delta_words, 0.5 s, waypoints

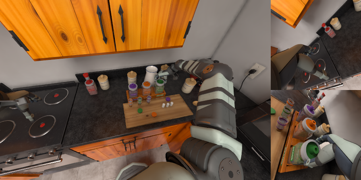R 205 521 583, -1 100 0, -91 -1 41, 65, tips 12 0 104, 20 78 105, 5 78 105, -8 36 47. L -389 318 197, 0 100 0, 43 0 -90, 81, tips 13 10 103, 18 -89 104, 3 -89 105, -11 -90 102. Base. Camera 668, 0 73 68, 100 0 0

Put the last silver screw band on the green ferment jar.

R right 1 down 1 tipnear 1 cw 38 close 15t502522500i499489500m501490499r500501500 L right 0 tipaway 0 B500500500
